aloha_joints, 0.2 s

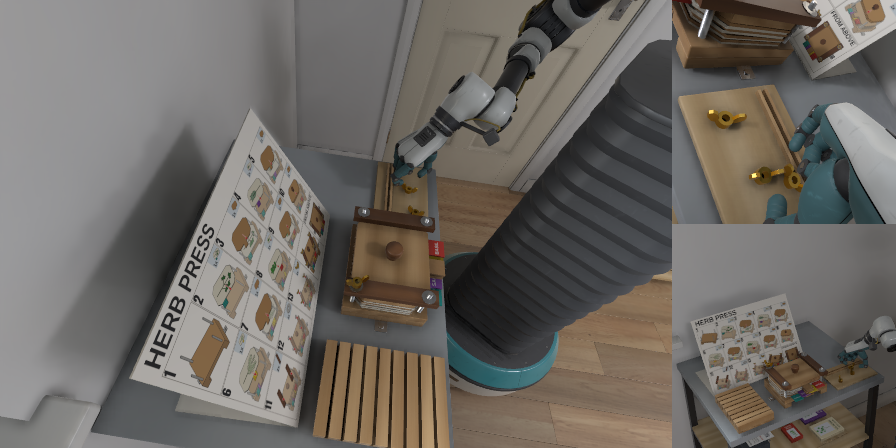R joints -33 31 114 4 -47 39, 291 -376 39, 0 0 -100, 96 -27 0, 28, tips 16 17 107, 16 77 107, 6 44 74, -10 40 66, -21 39 59. Torso joints 460. Base. Camera 841 -141 608, -46 -37 -80, -70 71 8
[-0.568, 0.547, 1.989, 0.063, -0.829, 0.680, 0.29, 0.016, 0.017, 0.107, 0.016, 0.077, 0.107, 0.006, 0.044, 0.074, -0.010, 0.040, 0.066, -0.021, 0.039, 0.059, 0.460, 0.000, 0.000, 0.000]

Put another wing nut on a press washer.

[-0.609, 0.706, 1.975, 0.313, -0.681, 0.438, 0.30, 0.015, 0.017, 0.107, 0.016, 0.077, 0.107, 0.006, 0.044, 0.074, -0.010, 0.040, 0.067, -0.021, 0.039, 0.060, 0.460, 0.000, 0.000, 0.000]
